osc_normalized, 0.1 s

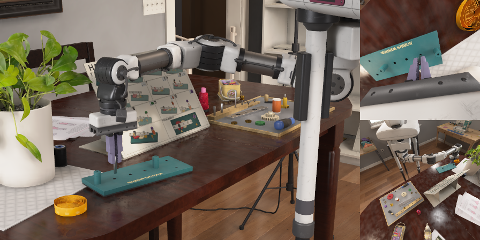R 261 633 76, 0 0 -100, -20 98 0, 7. Base. Camera -1139 999 583, 90 -35 -27, -37 -93 -1

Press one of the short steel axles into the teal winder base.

[0.004, -0.001, -0.014, 0.000, 0.000, 0.000, 1.00, 0.000, 0.000, 0.000]
